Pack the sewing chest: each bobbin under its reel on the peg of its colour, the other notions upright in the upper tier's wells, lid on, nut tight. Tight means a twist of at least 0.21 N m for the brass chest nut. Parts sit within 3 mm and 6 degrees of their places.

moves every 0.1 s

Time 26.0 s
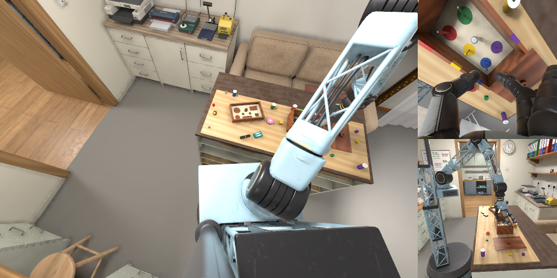C564 R678705374507600502594493535033t500471676i530622659m500527679r470618663e605544353

R524499451501527503500
R525510448500529504500i500501499r500505496
R524519449500529504500r500505496
R524524452500528503500
R522528454499526502500r500505496
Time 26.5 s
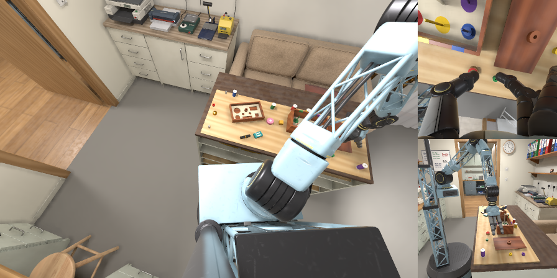C564 R689711349501600501599499486035t500470676i530625657m500528679r470622660e617549349

R519530460499523502500
R513527474499516501500
R508520486500508500500
R502510495r500502498
hold
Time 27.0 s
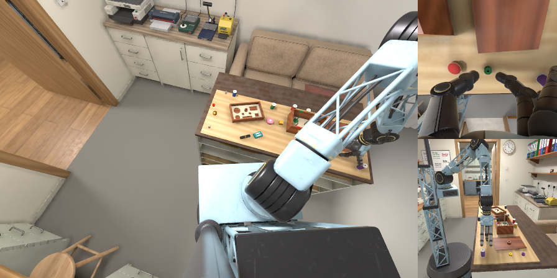C564 R695722337499600500593501463035t500470676i530625657m500528679r470623658e628559347

R499500501500500499500
R499500501
hold
hold
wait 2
R499505499t500504500m500495499r500502498
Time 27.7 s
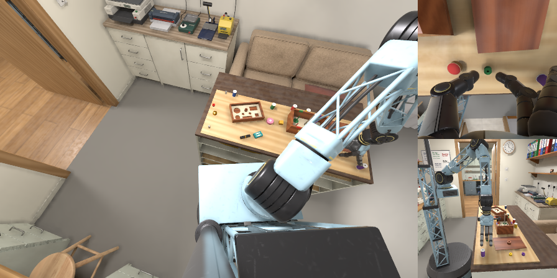C564 R695722337500600500593500463035t500470676i530625657m500528679r470623659e628558347

R499511498t500505500m500494499
R500515498t500505500m500494500
R500514499t500505500m500495500
R500511499t500505500m500495500
R500507500t500505500m500495500
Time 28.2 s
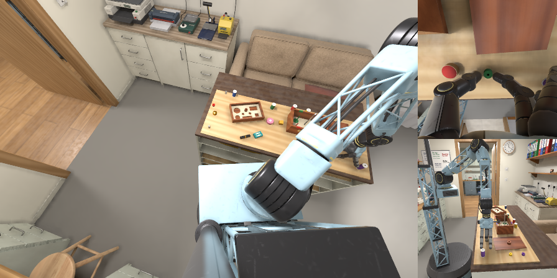C564 R695728336500600500593500463021t500476676i530625657m500521678r470622659e631562347

R500502500500500500500t500505500m500495500
Rt500505500m500495500
Rt500502499i500499501m500497499
R500501500t500502499i500495504m500495498r500499500
Rt500504499i500494505m500493498r500498502
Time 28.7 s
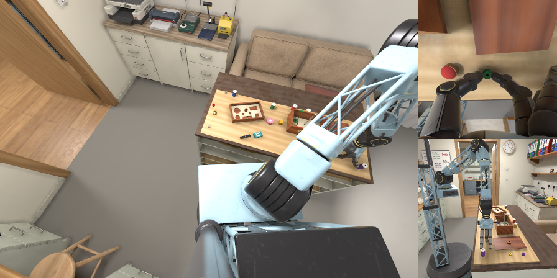C564 R695729336500600500593500463016t500479676i530624658m500518678r470621660e631563347

Rt500504499i500493506r500497502
Ri500492506r500499501
hold
hold
Ri500496502r500501499
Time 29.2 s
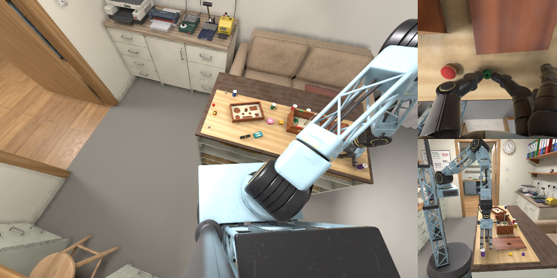C564 R695729336500600500593500463015t500479676i530613666m500518679r470617664e631563347

R500502500
hold
Rr500498501
hold
Rr500497502
Rr500496503
R500497500
R500487501
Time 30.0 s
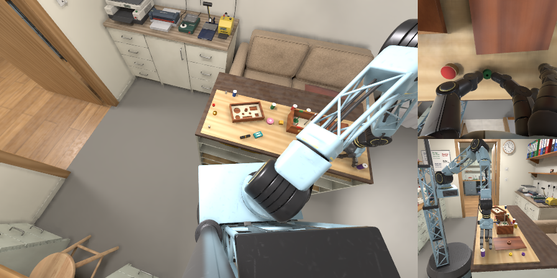C564 R695729336500600500593500463015t500479676i530610667m500518679r470612667e631562347

R496471506500499500500
R490455514500497499500e468470507
R483449523500494499500
R478450531500492499500
R474455535499491499500
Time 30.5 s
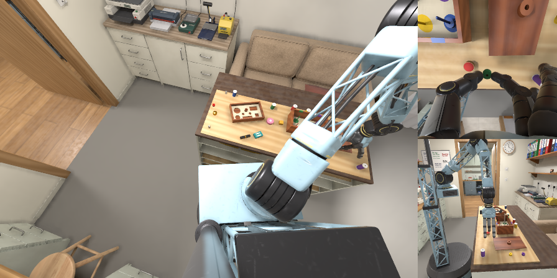C564 R690708344502600501595499469015t500479676i530610667m500518679r470611668e616548349

R472460539499491499500
R469464543499490500500
R469468545500489500500
R468472546500489499500
R466477547499488499500
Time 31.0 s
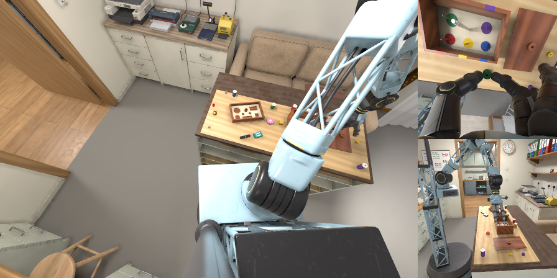C564 R675691366504600501599497486015t500479676i530610667m500518679r470611668e594536352

R464483550499488499500
R464491551499488499500e465498513
R466502550500488499500e471505516
R467517547500488499500
R472533538500491499500
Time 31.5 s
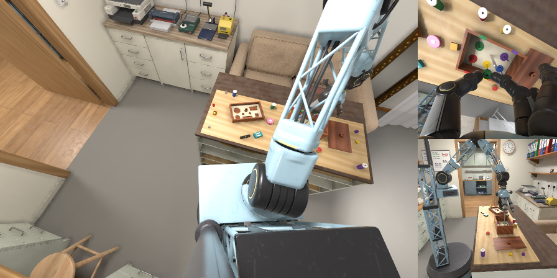C564 R658688391506600501600494508015t500479676i530610667m500518679r470611668e578536359

R481545528500493499500
R490545515
R496535506
R499519501
R500507500
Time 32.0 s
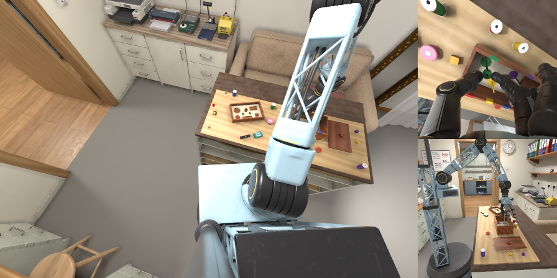C564 R652706399506600500599494514015t500479676i530610667m500518679r470611668e580547368

hold
hold
hold
hold
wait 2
R500503500500499500500
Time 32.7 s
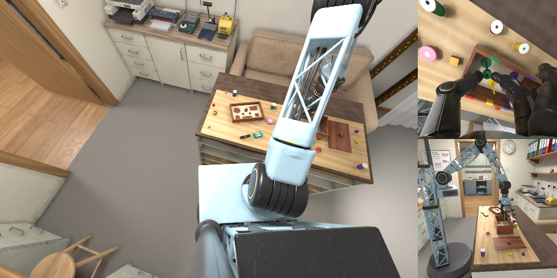C564 R652707399507600501599493514015t500479676i530610667m500518679r470611668e581547368

R500507500
R501508500
R501506500
R500504500
R499505500
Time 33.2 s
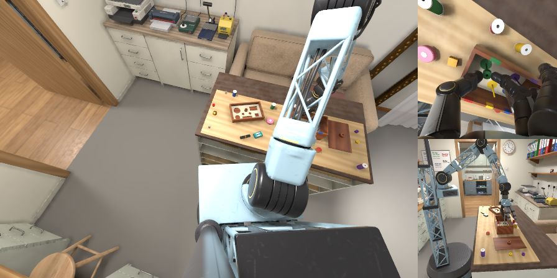C564 R652710399506600501599493514015t500479676i530610667m500518679r470611668e582549369

R500509500
R500511500
R500509500
hold
hold
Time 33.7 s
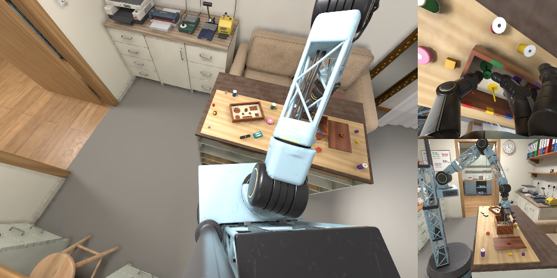C564 R652714399507600501599493514015t500479676i530610667m500518679r470611668e584551370

hold
R499499500t500502500m500497499
Rt500499500m500499500
R500498500m500501500
R500498500
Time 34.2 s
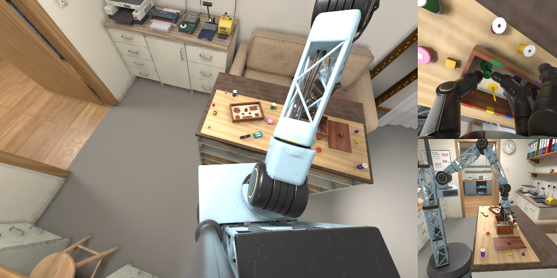C564 R652713399507600501599493514017t500478676i530610667m500519679r470611668e584551370

R500498500t500498500m500501500
Rt500498500m500501500
Rt500497500m500503500
Ri500505497r500504497
Rt500499500i500509494m500502499r500509493
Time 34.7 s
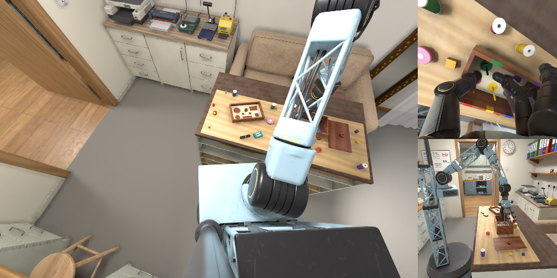C564 R652713399507600501599493514023t500476676i530613666m500522679r470612667e584551369

R500494500i500510493m500501499r500511492
R500484500t500496499i500509493m500504499r500509493
R503468498t500494500i500506495m500506500r500506495
R510452495
R523447490500499500500i500502498r500502498
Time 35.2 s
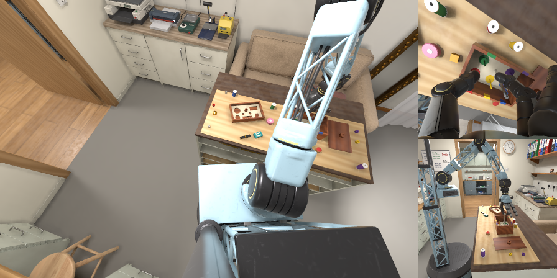C564 R653702398507600501599493514032t500471676i530623658m500526678r470623658e580544365

R537454484499498501500i500502499e507482482
R550468479499497501500t500499500e522494486
R558482476499497502500
R561494475499497502500
R562503474499497501500
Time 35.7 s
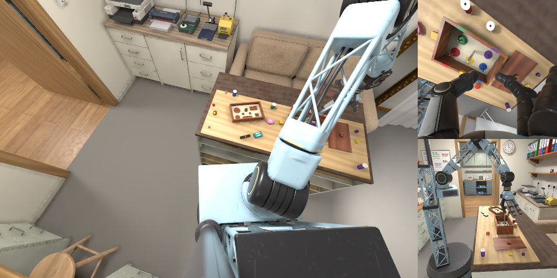C564 R681687387504600500598496520035t500470676i530625657m500528678r470625657e592540358

R560510475500497501500
R559514474500497501500
R559517474500497501500
R558521476500497500500
R557524476500497500500e546534491
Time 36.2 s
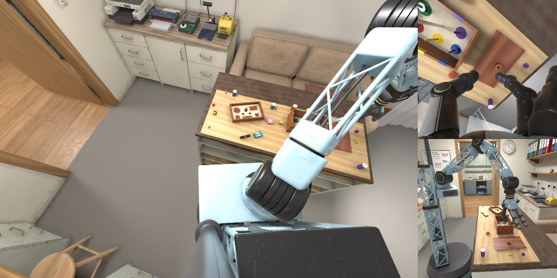C564 R710695374502600500597498525035t500470676i530625657m500528678r470625657e616553353

R556526476501497500500e546538490
R555529476501497500500
R553533477501497500500
R550536479500498500500
R545540481500498500500
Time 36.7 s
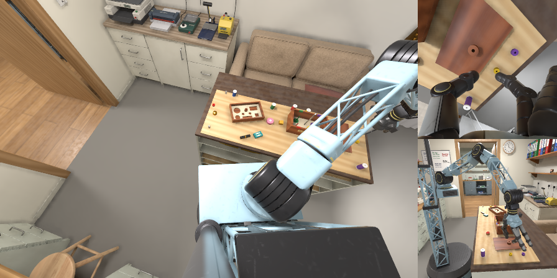C564 R736712362500600499595500530035t500470676i530625657m500528678r470625657e639575347

R535537486
R520530492501499499500
R508517498
R501507500
hold
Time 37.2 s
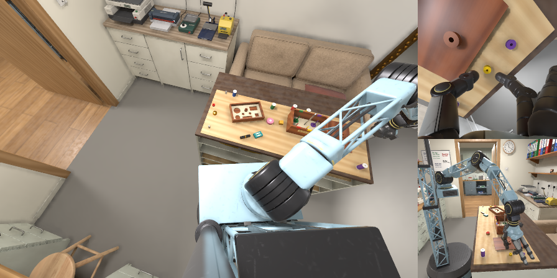C564 R744722359500600500595500531035t500470676i530625657m500528678r470625657e648589343

hold
R499500501500500500500
hold
R500500500
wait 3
R499506500t500504500m500496500
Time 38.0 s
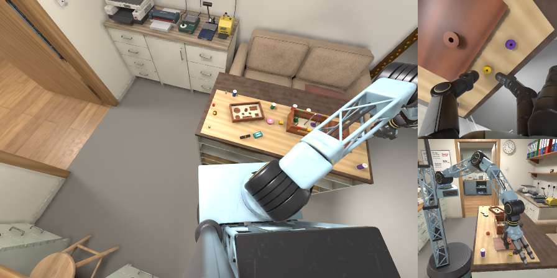C564 R744722359500600500595500531035t500470676i530625657m500528678r470625657e648589343

R498512499t500506500m500494500
R498516499
R500514499t500506500m500494500
R500510500t500506500m500494500
R500506500t500506500m500494500
